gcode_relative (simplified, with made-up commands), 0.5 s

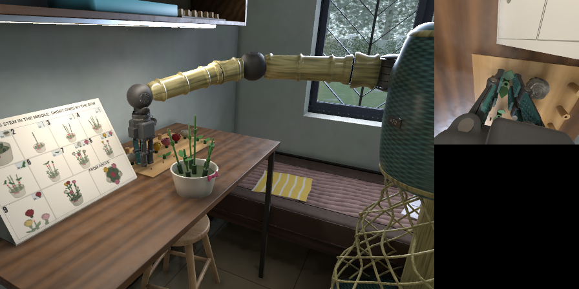R 974 -235 42, -1 0 -100, 71 -71 -1, 20. Camera 839 855 493, -11 -93 -34, -99 11 2

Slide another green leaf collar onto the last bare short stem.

G91 G1 X-27.6 Y30.5 Z75.1 A-0.9 B-1.4 C-3.7 S0.0
